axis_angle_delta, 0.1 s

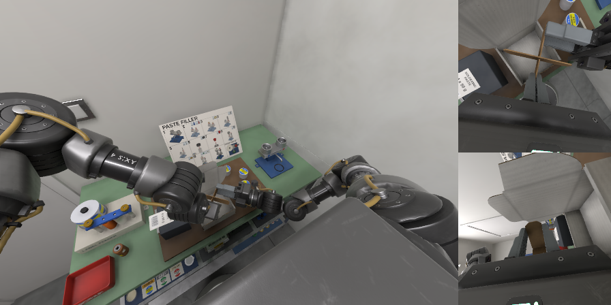R 433 -161 163, 70 72 0, 0 0 -100, 31. L 378 -91 170, 30 -29 -91, -70 -71 0, 1. Base. Camera 122 -39 710, 62 -33 -71, -47 -88 0

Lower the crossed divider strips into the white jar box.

right position: 0.0 0.0 0.0; gripper: 4.8
left position: 0.0 0.0 0.0; rotation: -0.31 -0.50 0.81 0.3; gripper: 0.0
base: 0.0 0.0 0.0
